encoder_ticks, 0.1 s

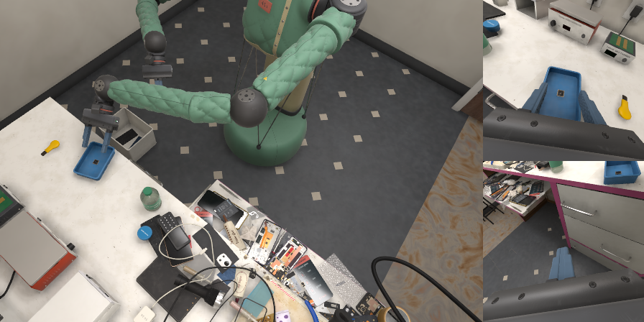R joints 17 55 -29 135 -129 56 11, 629 -190 125, 56 56 -61, 70 -71 0, 0. L joints 87 2 -101 75 -145 87 103, 954 -175 162, 76 31 -57, 37 -93 0, 60. Torso joints 540. Camera 1162 534 1174, -43 -24 -87, -61 79 8
2244,2673,1717,3582,575,2684,2172,0,3038,2067,896,2897,398,3041,3216,60,540

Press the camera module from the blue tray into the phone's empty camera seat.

2244,2674,1717,3582,576,2684,2171,0,3036,2066,895,2892,396,3038,3215,60,540
